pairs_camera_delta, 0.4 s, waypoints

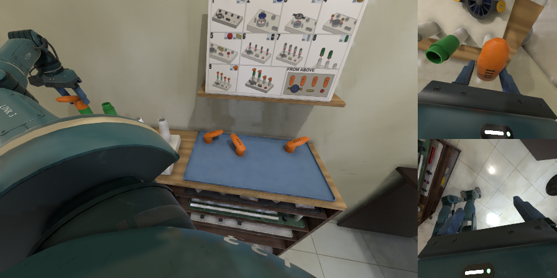R 427 332 33, 0 75 66, 65 50 -57, 110. L -534 -157 601, 2 63 77, -100 -6 7, 55. Base. Head 49 41. Camera 529, 0 -75 -66

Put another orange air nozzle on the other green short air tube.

R: position x=+0 y=+0 z=+0 | L: position x=+5 y=-36 z=-45 rotation rx=-0.1 ry=+1.1 rz=+1.0 | head pan=-0.1 tilt=+0.0
